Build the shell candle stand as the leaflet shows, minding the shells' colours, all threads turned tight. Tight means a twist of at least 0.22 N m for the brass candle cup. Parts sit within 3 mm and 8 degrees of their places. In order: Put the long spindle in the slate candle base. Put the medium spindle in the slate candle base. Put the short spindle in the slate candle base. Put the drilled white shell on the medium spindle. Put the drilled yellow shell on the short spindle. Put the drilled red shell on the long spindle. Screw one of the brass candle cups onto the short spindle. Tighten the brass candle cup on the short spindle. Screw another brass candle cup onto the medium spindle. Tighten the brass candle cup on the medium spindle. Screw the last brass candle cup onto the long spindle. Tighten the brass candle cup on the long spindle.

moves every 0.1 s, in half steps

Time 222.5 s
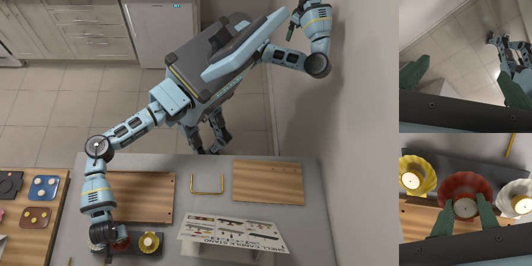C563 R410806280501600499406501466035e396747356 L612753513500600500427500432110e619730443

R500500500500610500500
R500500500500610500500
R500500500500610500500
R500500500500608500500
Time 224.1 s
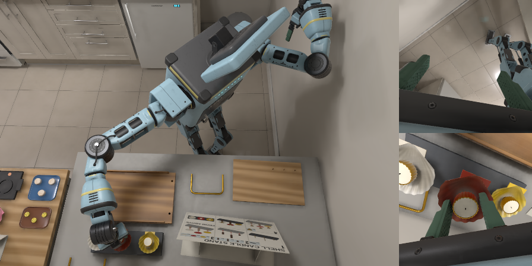C563 R410806280500600500585500553044e397746356 L612753513500600500427500432110e619730443

R500500500500492500500
R500500500500454500500
R500500500500414500500
R500500500500394500500e499506501
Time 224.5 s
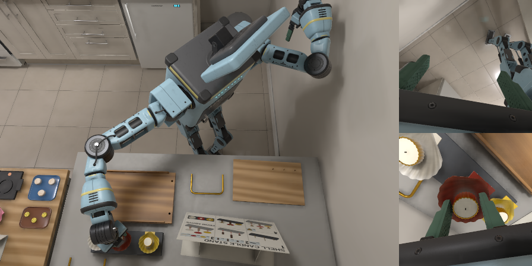C563 R410806280500600500556500583044e397746356 L612753513500600500427500432110e619730443

R500500500500390500500
R500500500500390500500
R500500500500390500500
R500500500500390500500
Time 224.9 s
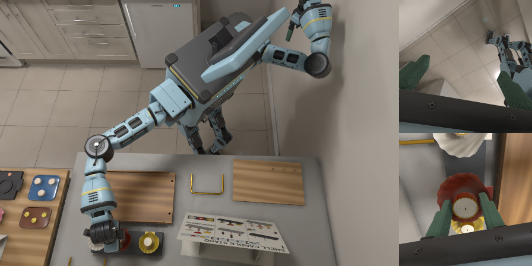C563 R410806280500600499477501597044e397746356 L612753513500600500427500432110e619730443

R500500500500392500500e499506501
R500500500500390500500
R501500499500390500500
R500502500500390500500
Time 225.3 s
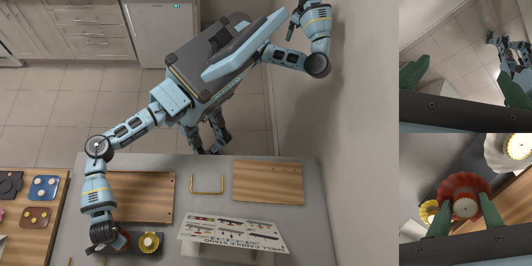C563 R410806280501600499414501550044e396747356 L612753513500600500427500432110e619730443

R500500500500392500500
R500498500500392500500
R500500500500390500500e500504500
R500500500500390500500
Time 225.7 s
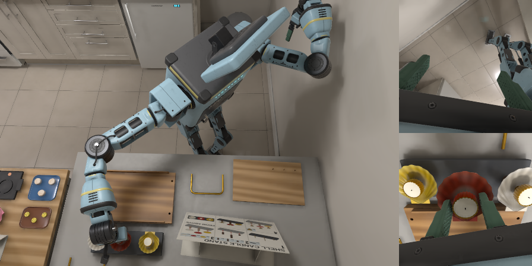C563 R410806280501600500402501482044e397747356 L612753513500600500427500432110e619730443

R500500500500390500500
R500500500500390500500
R500500500500392500500e498504504
R500500500500390500500
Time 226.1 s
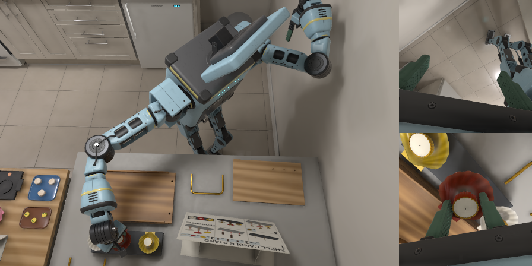C563 R410806280501600499454500411044e397747356 L612753513500600500427500432110e619730443

R500500500500390500500
R500500500500392500500
R500500500500392500500
R500500500500390500500e500506497
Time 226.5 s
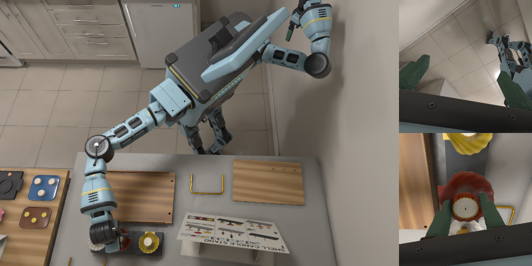C563 R410806280501600500532500405044e397747356 L612753513500600500427500432110e619730443

R500500500500390500500
R500500500500390500500
R499502501501390501500
R500500500500390500500
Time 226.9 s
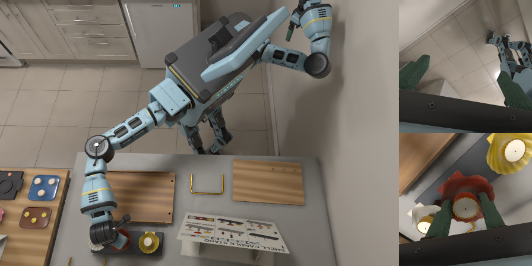C563 R410806280500600500591500459044e397747356 L612753513500600500427500432110e619730443

R500500500500398500500e500504500
R500500500500436500500
R500500500500476500500
hold
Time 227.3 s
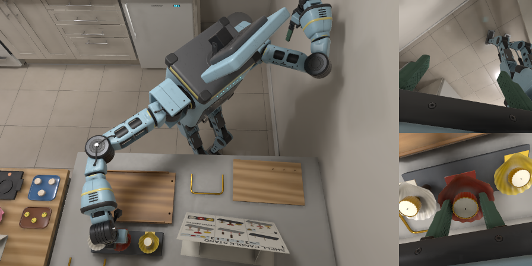C563 R410806280501600500600499496044e397748356 L612753513500600500427500432110e619730443

R500500500500500500486
hold
hold
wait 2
R500500500500500500490
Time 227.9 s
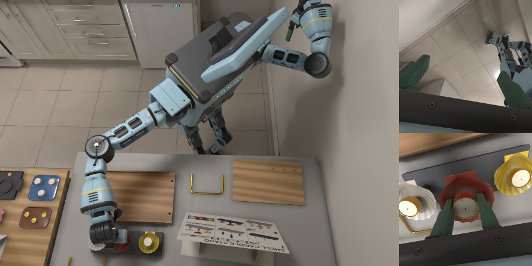C563 R410806280501600500600499496035e396748356 L612753513500600500427500432110e619730443

hold
hold
R500500500500546500500
R500500500500590500500
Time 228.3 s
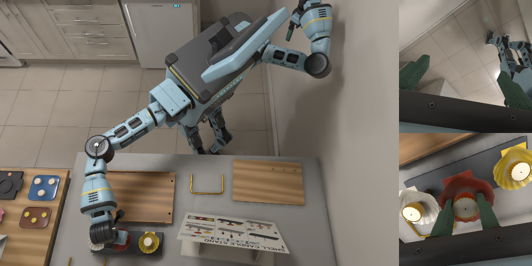C563 R410806280501600500597499474035e396747356 L612753513500600500427500432110e619730443

R500500500500608500500
R500500500500610500500e500504497
R500500500500610500500
R500500500500610500500
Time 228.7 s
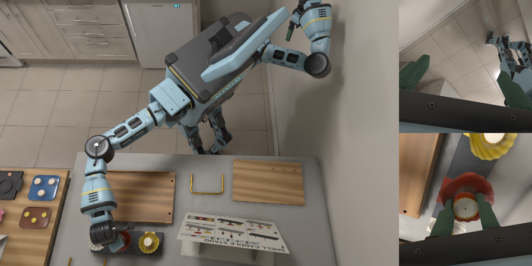C563 R410806280501600500549499413035e396747356 L612753513500600500427500432110e619730443

R500500500500610500500
R500500500500610500500
R500500500500610500500e500502500
R500500500500610500500
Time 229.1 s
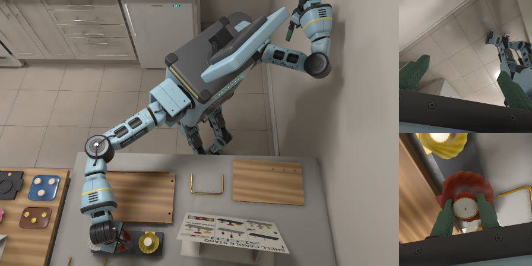C563 R410806280501600500480500402035e397747356 L612753513500600500427500432110e619730443

R500500500500610500500
R500500500500610500500
R500500500500610500500e498504504
R500500500500610500500
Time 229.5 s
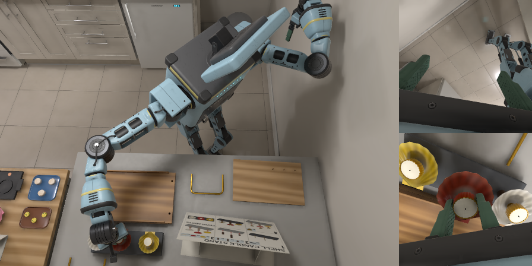C563 R410806280501600500415500448035e397747356 L612753513500600500427500432110e619730443

R500500500500610500500
R500500500500610500500
R500500500500610500500
R500500500500608500500e498502504
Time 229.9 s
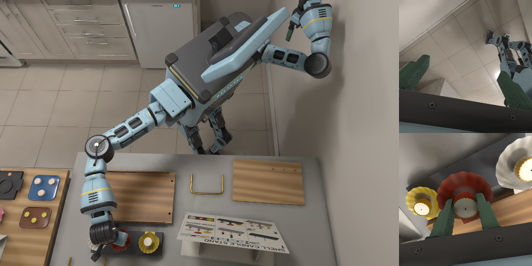C563 R410806280501600500406501535035e397746356 L612753513500600500427500432110e619730443

R500500500500610500500
R500500500500610500500
R500500500500610500500
R500500500500608500500
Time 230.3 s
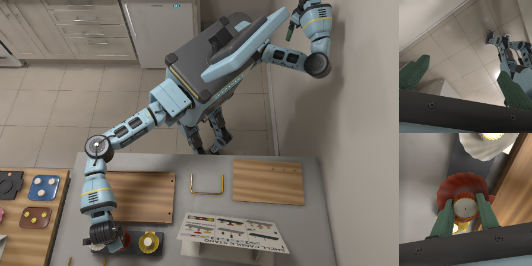C563 R410806280501600500461501592035e397746356 L612753513500600500427500432110e619730443

R500500500500610500500e498504504
R500500500500610500500
R500500500500610500500
R500500500500610500500
